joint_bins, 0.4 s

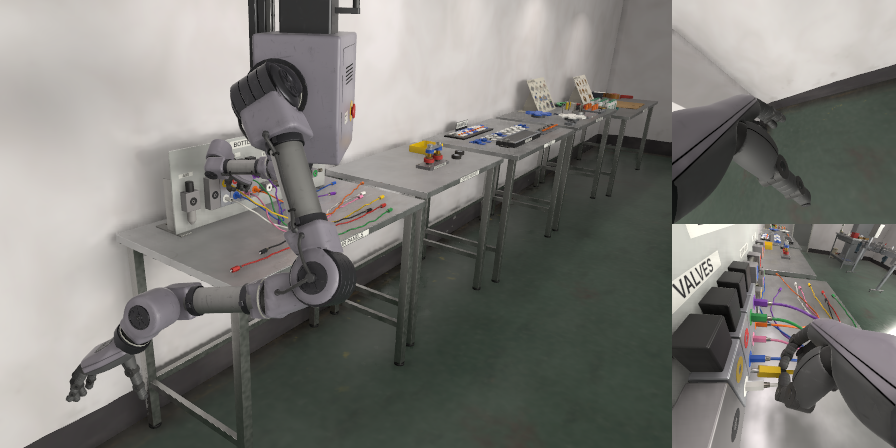R joints 8 33 73 -6 -91 143, 395 -661 140, 32 -29 -90, -77 -63 -7, 0, tips 14 35 109, 21 52 110, 5 44 67, -12 41 59, -28 39 53. L joints -33 29 112 14 -41 16, 311 392 64, 0 0 -100, -100 0 0, 96, tips 15 12 123, 26 -105 124, 5 -106 125, -16 -106 122, -40 -102 103. Torso joints 643. Base. Camera -229 1215 764, 12 -93 -36, -99 -14 2

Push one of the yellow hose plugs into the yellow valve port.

141 126 113 124 133 123 0 128 128 128 128 128 128 128 128 128 128 128 128 128 128 128 129 128 128 128 128 128 255 128 128 128 128 128 128 128 128 128 128 128 128 128 128 128 128 128 128 128
